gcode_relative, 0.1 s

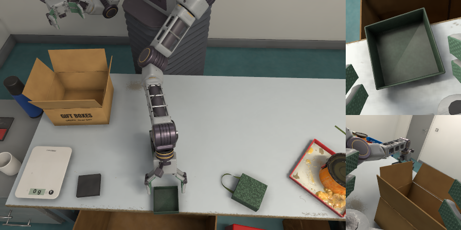R 500 -89 320, 6 100 -7, 100 -6 0, 112. L 637 681 44, 35 41 -84, 76 -65 0, 112. Camera 819 926 968, -38 -43 -82, -74 68 -1

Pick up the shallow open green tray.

T2 G91 G1 X1.8 Y2.6 Z-6.3
